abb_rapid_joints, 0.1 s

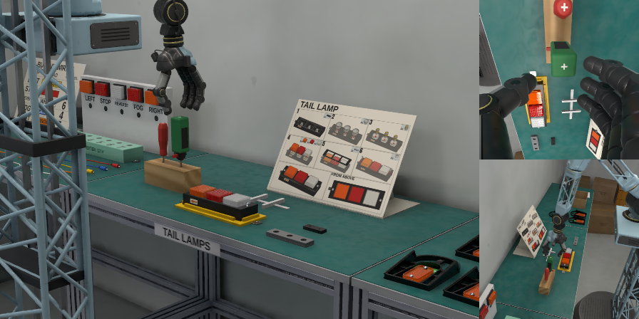R joints -25 44 -6 129 40 4 -16, 533 154 267, 8 -1 -100, 99 -7 8, 60, tips 0 -43 176, 30 40 178, 0 40 178, -30 40 178. Torso joints 773. Camera -1049 -1587 669, 71 67 -24, 69 -73 0
MoveAbsJ [-24.6,43.8,-6.3,129.1,40.2,3.9,-15.7], vmax, fine, tool0;
g_MoveTo 59.9;
Set_thumb [0.0,-43.2,176.0];
Set_index [30.3,39.6,178.0];
Set_middle [0.0,40.1,178.0];
Set_ring [-30.3,39.8,178.2];
Set_torso [772.6];

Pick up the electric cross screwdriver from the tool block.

MoveAbsJ [-24.6,44.4,-6.2,128.6,40.2,3.9,-15.6], vmax, fine, tool0;
g_MoveTo 59.8;
Set_thumb [0.0,-42.4,175.9];
Set_index [30.3,39.1,178.0];
Set_middle [0.0,40.7,178.0];
Set_ring [-30.3,39.1,177.9];
